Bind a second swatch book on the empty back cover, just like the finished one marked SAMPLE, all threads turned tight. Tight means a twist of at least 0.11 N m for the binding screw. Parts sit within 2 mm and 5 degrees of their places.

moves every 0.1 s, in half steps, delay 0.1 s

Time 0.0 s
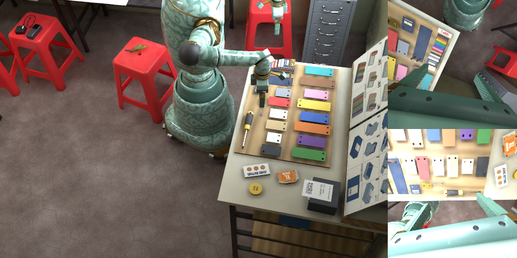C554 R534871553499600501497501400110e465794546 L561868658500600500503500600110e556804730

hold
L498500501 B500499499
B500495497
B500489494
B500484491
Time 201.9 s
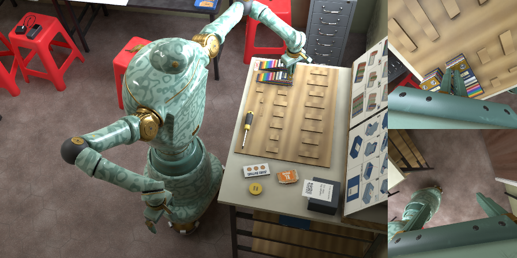C554 R433871416500600501448501414110e371794444 L578908616500600500414500449008e524836661

hold
hold
hold
L500498500499474498500
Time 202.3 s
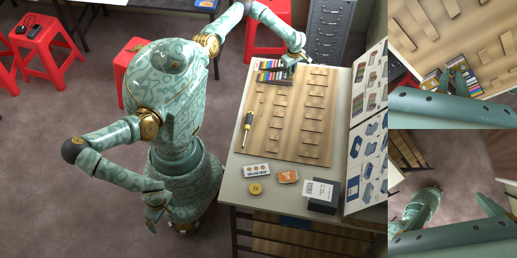C554 R433871416500600501448501414110e371794444 L578908616500600500414500448016e524836661

L500498500500426500500
L498498501500392500500
L500498500500384500500
L500498500500384500500
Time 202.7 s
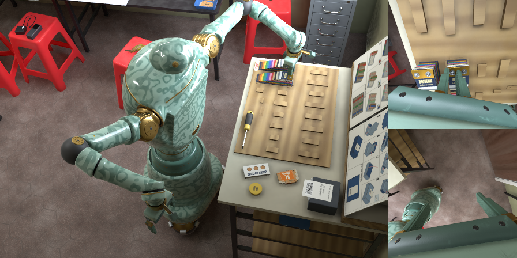C554 R433871416500600501448501414110e371794444 L578908616500600499468499405016e523836661

L498500501500384500500
L498500501500382500500
L500498500501384502500
L500498500501382502500
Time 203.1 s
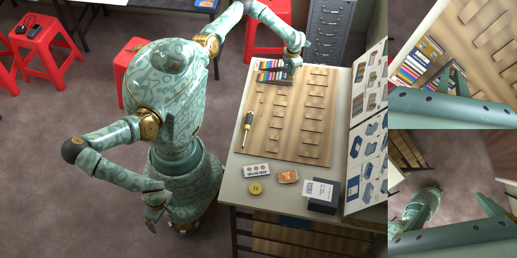C554 R433871416500600501448501414110e371794444 L578908616500600499553499415016e523836661

L500500500502382499500
L500500500502382499500
L498500501500384500500
L498500501500384500500
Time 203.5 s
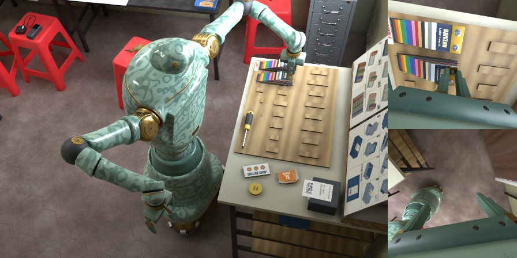C554 R433871416500600501448501414110e371794444 L578908616501600500599499488016e523836661

L500500500500384500500
L500500500500384500500
L500500500498382501500
L500498500498382501500
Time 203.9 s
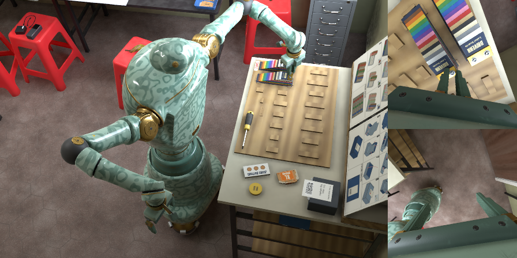C554 R433871416500600501448501414110e371794444 L578908616501600499572500569016e523836661

L498498501501382502500
L498500501501382502500
L500500500500382500500
L500500500500384500500
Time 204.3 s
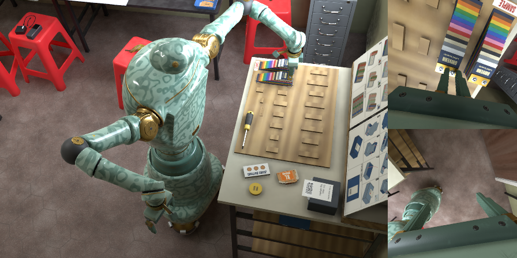C554 R433871416500600501448501414110e371794444 L578908616500600499492501600016e523836661

L500500500500382500500
L500500500500382500500
L500500500500382500500
L498498501500382500500
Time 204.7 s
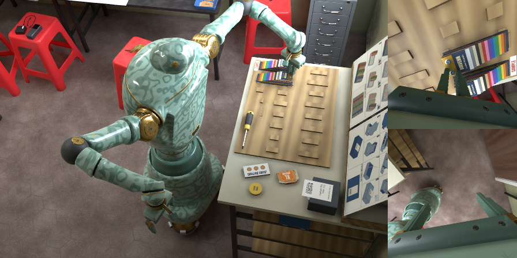C554 R433871416500600501448501414110e371794444 L578908616500600499424501565016e524836661

L498498501500382500500
L500498500500408500491
L500500500500456500500
hold
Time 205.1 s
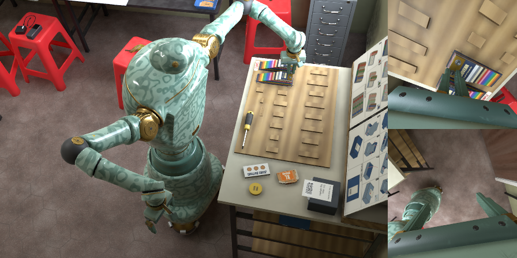C554 R433871416500600501448501414110e371794444 L578908616500600499400500496012e523836661

hold
L500500500500528500500
L500500500500574500500
L500500500500604500500
